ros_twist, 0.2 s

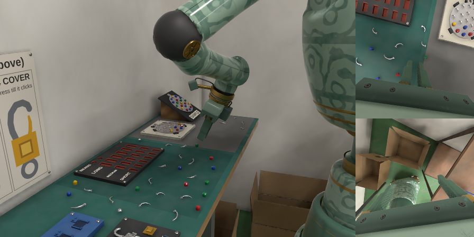R 479 -267 153, 0 0 -100, 0 -100 0, 110. L 233 378 58, 23 30 -93, 81 -59 1, 14. Base. Camera -585 639 392, 93 -21 -31, -22 -97 -1

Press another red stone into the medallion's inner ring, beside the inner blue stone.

right_twist: {linear: {x: 0.000, y: 0.000, z: 0.000}, angular: {x: 0.00, y: 0.00, z: 0.00}}
right_gripper: {position: 0.110}
left_twist: {linear: {x: -0.156, y: -0.017, z: -0.051}, angular: {x: 0.00, y: 0.00, z: 0.00}}
left_gripper: {position: 0.014}
cmd_vel: {linear: {x: 0.000, y: 0.000}, angular: {z: 0.00}}
